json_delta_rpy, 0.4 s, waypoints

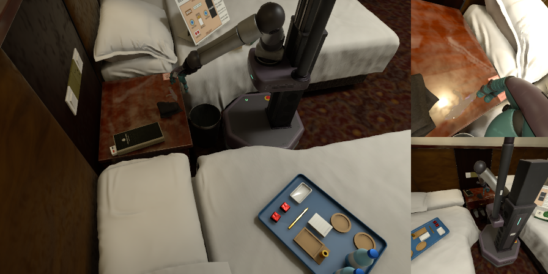R 523 71 661, 0 0 -100, 65 -76 0, 85, tips 15 -3 124, 24 97 126, 7 97 125, -10 41 66, -22 39 60. Base. Camera 476 1063 1546, -5 -59 -80, -100 9 -1

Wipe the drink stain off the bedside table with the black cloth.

{"arm": {"position": {"x": 60.4, "y": 59.4, "z": -8.0}, "rotation": {"roll": -0.2, "pitch": -0.1, "yaw": -28.9}, "grip": 0.88, "thumb": {"thumb_x": 0.1, "thumb_y": 0.3, "thumb_z": -0.1}, "index": {"index_x": 0.0, "index_y": 0.2, "index_z": 0.0}, "middle": {"middle_x": 0.0, "middle_y": 0.2, "middle_z": 0.0}, "ring": {"ring_x": 0.0, "ring_y": 0.1, "ring_z": 0.2}, "little": {"little_x": 0.2, "little_y": 0.0, "little_z": 0.1}}}
